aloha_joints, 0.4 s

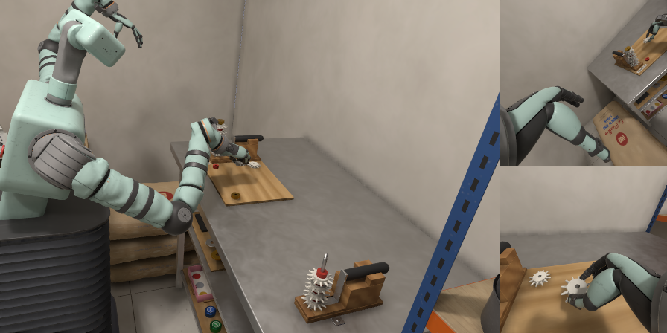R joints 68 19 -29 102 45 -114 136, 649 -11 81, 39 52 -76, 80 -60 0, 18, tips 13 18 104, 13 61 106, 6 37 56. L joints -61 95 134 100 158 -134 68, 330 454 374, 0 0 -100, -100 0 0, 81, tips 13 10 103, 18 -89 104, 3 -89 105. Torso joints 117. Base. Camera 175 -1086 619, 39 82 -43, 92 -38 11
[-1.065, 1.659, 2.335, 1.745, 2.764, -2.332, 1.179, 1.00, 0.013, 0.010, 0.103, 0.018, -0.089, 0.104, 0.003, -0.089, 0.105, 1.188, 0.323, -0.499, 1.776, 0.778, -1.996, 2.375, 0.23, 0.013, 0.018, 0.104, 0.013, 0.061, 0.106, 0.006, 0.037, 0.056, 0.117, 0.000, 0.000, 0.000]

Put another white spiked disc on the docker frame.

[-1.063, 1.658, 2.332, 1.746, 2.762, -2.331, 1.176, 1.00, 0.013, 0.010, 0.103, 0.018, -0.089, 0.104, 0.003, -0.089, 0.105, 1.074, 0.429, -0.318, 1.973, 0.906, -2.197, 2.408, 0.04, 0.014, 0.026, 0.103, 0.014, 0.053, 0.104, 0.006, 0.037, 0.055, 0.117, 0.000, 0.000, 0.001]
